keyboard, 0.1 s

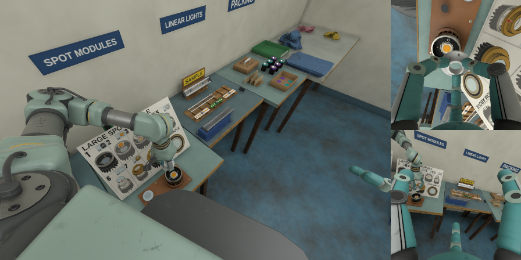R 351 272 157, -63 8 77, 77 22 60, 142, tips 0 -82 147, 71 41 147, -71 41 147. L -119 607 329, -1 100 3, -100 -1 -1, 26, tips 0 20 146, 19 -10 146, -19 -10 146. Base. Head 25 50. Camera 757, 0 77 64, 100 0 0

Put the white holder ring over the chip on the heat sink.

L> d1 f3 s1 x15
